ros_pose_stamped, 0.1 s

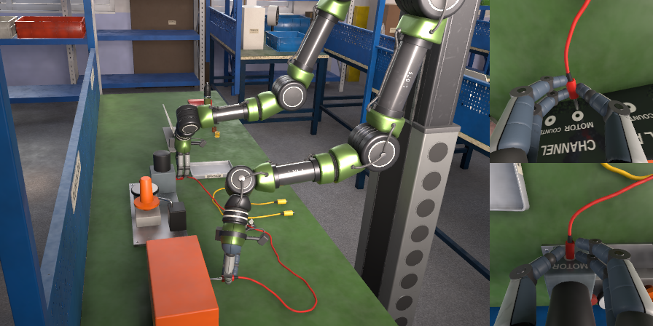R 570 -327 870, 6 1 -100, -8 100 1, 15, tips 0 -18 145, 12 15 146, -12 13 147. L 528 255 856, 6 -2 -100, 34 94 0, 9, tips 0 14 144, 12 -14 144, -12 -9 146. Base. Camera 750 1144 1571, -25 -88 -41, -97 26 4
right_pose: {position: {x: 0.5701, y: -0.3275, z: 0.8698}, orientation: {x: -0.042, y: 0.999, z: 0.004, w: 0.031}}
right_gripper: {position: 0.0149}
right_thumb: {thumb_x: 0.0000, thumb_y: -0.0183, thumb_z: 0.1448}
right_index: {index_x: 0.0115, index_y: 0.0147, index_z: 0.1458}
right_middle: {middle_x: -0.0115, middle_y: 0.0127, middle_z: 0.1469}
left_pose: {position: {x: 0.5275, y: 0.2548, z: 0.8556}, orientation: {x: 0.174, y: 0.984, z: -0.004, w: 0.029}}
left_gripper: {position: 0.0085}
left_thumb: {thumb_x: 0.0000, thumb_y: 0.0142, thumb_z: 0.1444}
left_index: {index_x: 0.0115, index_y: -0.0143, index_z: 0.1438}
left_middle: {middle_x: -0.0115, middle_y: -0.0086, middle_z: 0.1460}
base: {forward: 0.0000, left: 0.0000, turn_left: 0.000}

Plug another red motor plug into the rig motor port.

right_pose: {position: {x: 0.5462, y: -0.3273, z: 0.9040}, orientation: {x: -0.041, y: 0.999, z: 0.011, w: 0.031}}
right_gripper: {position: 0.0477}
right_thumb: {thumb_x: 0.0000, thumb_y: -0.0383, thumb_z: 0.1458}
right_index: {index_x: 0.0115, index_y: 0.0347, index_z: 0.1468}
right_middle: {middle_x: -0.0115, middle_y: 0.0357, middle_z: 0.1470}
left_pose: {position: {x: 0.5279, y: 0.2546, z: 0.8556}, orientation: {x: 0.174, y: 0.984, z: -0.004, w: 0.029}}
left_gripper: {position: 0.0000}
left_thumb: {thumb_x: 0.0000, thumb_y: -0.0061, thumb_z: 0.1352}
left_index: {index_x: 0.0115, index_y: -0.0065, index_z: 0.1409}
left_middle: {middle_x: -0.0115, middle_y: 0.0173, middle_z: 0.1311}
base: {forward: 0.0002, left: -0.0001, turn_left: 0.000}
